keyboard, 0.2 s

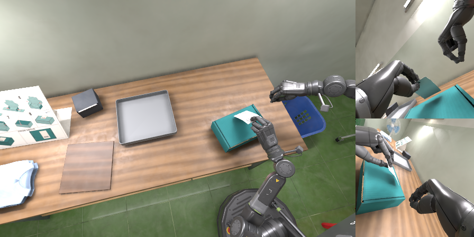R 438 756 459, -33 94 9, -91 -34 25, 0, tips 15 42 124, 23 51 125, 7 51 125, -10 41 61, -22 40 55. L 324 748 347, -37 47 80, 19 88 -43, 0, tips 15 -40 124, 23 -51 125, 6 -52 124, -10 -43 56, -22 -42 51. Base. Camera 910, -2 90 43, 100 3 0

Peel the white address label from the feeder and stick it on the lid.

-
